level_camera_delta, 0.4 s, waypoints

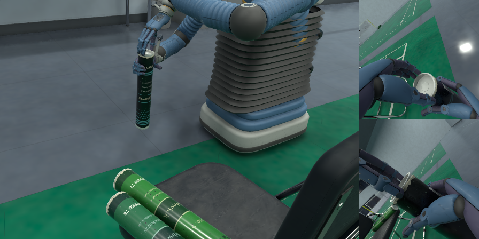R -82 580 1436, 38 -6 -92, -92 4 -38, 58, tips 9 8 145, 21 84 141, 7 78 143, -11 81 138. L -91 508 1471, -10 99 2, 55 4 84, 67, tips 20 -27 148, 23 -109 142, 6 -109 142, -11 -123 136. Camera 1080, 3 50 86, 100 -7 0

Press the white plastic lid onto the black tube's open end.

R500500500500500500485t502520501i499479498m500499499r500498500 L499498499503500499499t500499500i500501500m500500500
